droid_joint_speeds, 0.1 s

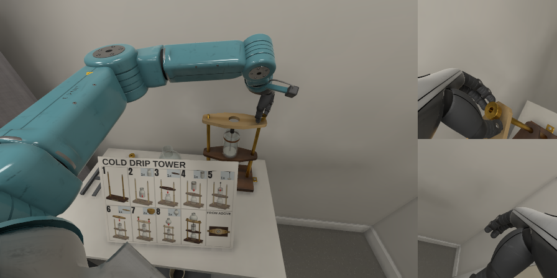R joints 103 60 -77 63 83 -70 3, 611 -490 397, 0 0 -100, 100 -1 0, 86, tips 15 -4 124, 24 97 126, 6 97 125. L joints 103 33 -90 91 63 -76 63, 608 155 341, 0 0 -100, -100 -5 0, 28, tips 15 -26 124, 25 -70 126, 6 -69 125. Torso joints 308. Base. Head 33 42. Camera 138 46 651, 62 40 -67, 54 -84 0

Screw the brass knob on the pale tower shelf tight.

[-0.03, 0.01, -0.01, 0.02, 0.00, 0.02, 0.01, 0.10, 0.000, 0.000, 0.000, 0.000, 0.000, 0.000, 0.000, 0.000, 0.000, 0.12, -0.69, -0.25, -0.65, 0.05, -1.08, 1.78, 0.71, 0.000, 0.000, 0.000, -0.004, 0.015, 0.000, 0.000, 0.000, 0.000, 0.011, 0.000, 0.000, 0.00, 0.00, 0.00]
